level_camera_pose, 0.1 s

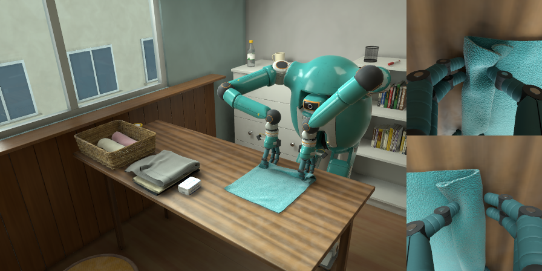R 277 779 1403, -4 100 -5, 67 6 74, 36, tips 0 -30 144, 12 22 146, -12 25 146. L 412 778 1278, -4 100 -4, -66 -6 -75, 30, tips 0 26 144, 12 -21 147, -12 -19 147. Base. Camera 1557, -2 40 92, 100 6 0
R569695601496600495567506574036t500500500i500500500m500500500 L603694570496600496434494425030t500500500i500500500m500500500 B500500500

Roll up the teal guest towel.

R569696600496600497567505574035t500498501i500496500m500497500 L603696569497600498434496425028t500503502i500505500m500506500
